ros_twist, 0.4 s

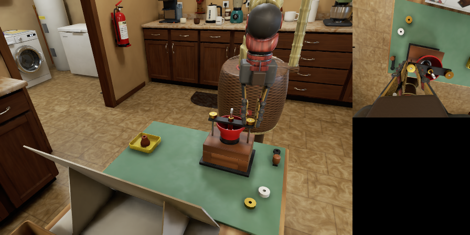R 631 49 1030, -1 0 -100, 19 -98 0, 23. Camera 1267 78 1399, -79 -35 -51, -38 93 -5

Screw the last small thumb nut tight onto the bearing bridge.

twist: {linear: {x: 0.000, y: 0.000, z: -0.001}, angular: {x: -0.01, y: 0.01, z: -2.00}}
gripper: {position: 0.015}
